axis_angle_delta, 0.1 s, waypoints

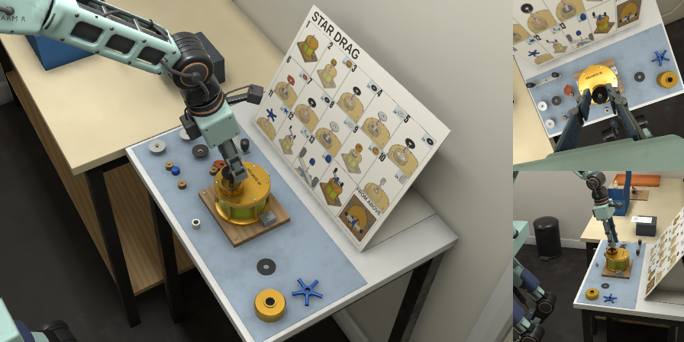R 559 -4 934, 26 -5 -97, -19 -98 0, 35. Base. Camera 116 -679 1857, 38 52 -76, 81 -58 1

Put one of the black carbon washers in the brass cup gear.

position: 0.0 0.0 -0.3; rotation: 0.28 0.15 -0.95 0.3; gripper: 3.1
base: 0.0 0.0 0.0
